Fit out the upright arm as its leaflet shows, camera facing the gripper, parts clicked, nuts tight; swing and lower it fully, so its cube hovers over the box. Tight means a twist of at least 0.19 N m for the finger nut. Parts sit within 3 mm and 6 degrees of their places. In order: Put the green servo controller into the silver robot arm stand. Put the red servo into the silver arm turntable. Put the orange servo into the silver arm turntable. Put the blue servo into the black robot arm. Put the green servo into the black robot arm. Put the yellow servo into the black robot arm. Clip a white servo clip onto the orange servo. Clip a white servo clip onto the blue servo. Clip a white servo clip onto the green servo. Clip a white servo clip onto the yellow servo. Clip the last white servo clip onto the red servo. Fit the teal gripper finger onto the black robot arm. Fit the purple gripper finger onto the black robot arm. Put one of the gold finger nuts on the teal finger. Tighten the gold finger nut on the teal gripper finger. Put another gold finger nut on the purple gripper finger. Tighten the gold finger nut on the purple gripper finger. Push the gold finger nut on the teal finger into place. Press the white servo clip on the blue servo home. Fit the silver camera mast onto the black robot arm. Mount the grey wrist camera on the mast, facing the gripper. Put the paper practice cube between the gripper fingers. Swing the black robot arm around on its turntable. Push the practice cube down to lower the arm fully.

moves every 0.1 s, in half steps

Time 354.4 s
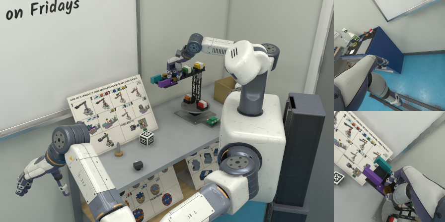C529 R506687668500600499423501564007t507531625i523561626m507545569r490541562l478540556e604645630 L408678452500600500598500480096t515512623i521394624m504394625r487393622l472396602e478669390

Rt512512496i494490496
Rt511513496
Ri498488496
Rt503499500i498502500
Rt501496500i499505500
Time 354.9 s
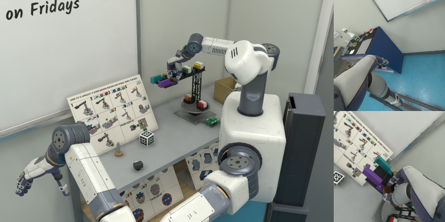C529 R506687668500600499423501564011t516528625i515564626m507545569r490541562l478540556e604645630 L408678452500600500598500480096t515512623i521394624m504394625r487393622l472396602e478669390

Rt499495500
Rt495497500i505502500
Rt489501500i511499500
Rt486506500i514495500
Rt489508500i511493500
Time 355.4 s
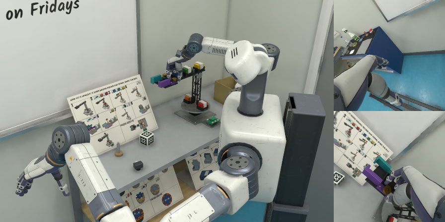C529 R506687668500600499423501564012t504528625i528564626m507545569r490541562l478540556e604645630 L408678452500600500598500480096t515512623i521394624m504394625r487393622l472396602e478669390

Rt496509499i503492499
Rt505511499i497489498
Rt509513498i493487496
Rt511508499i494490497
hold
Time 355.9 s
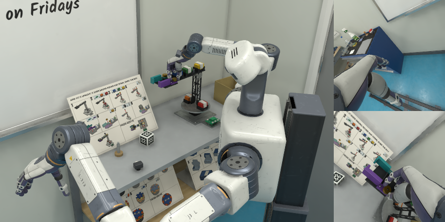C529 R506687668500600499423501564002t503534625i527558626m507545569r490541562l478540556e604645630 L408678452500600500598500480096t515512623i521394624m504394625r487393622l472396602e478669390

Rt511508499i495491497
Rt511508498i494491496
Rt512509497i494491496
Rt512510497i494490496
Rt512511496i495489496
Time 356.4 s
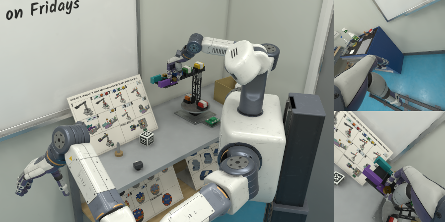C529 R506687668500600499423501564008t509530625i521561626m507545569r490541562l478540556e604645630 L408678452500600500598500480096t515512623i521394624m504394625r487393622l472396602e478669390

Rt511512496i495489496
Rt510513496
Rt504500500i497501500
Rt502497500i499504500
Rt500496500i500505500
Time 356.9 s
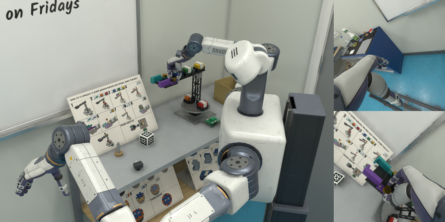C529 R506687668500600499423501564013t516527625i515565626m507545569r490541562l478540556e604645630 L408678452500600500598500480096t515512623i521394624m504394625r487393622l472396602e478669390

Rt497497500i503503500
Rt491499500i509500500
Rt486504500i513496500
Rt486507500i513493500
Rt493508499i507493499
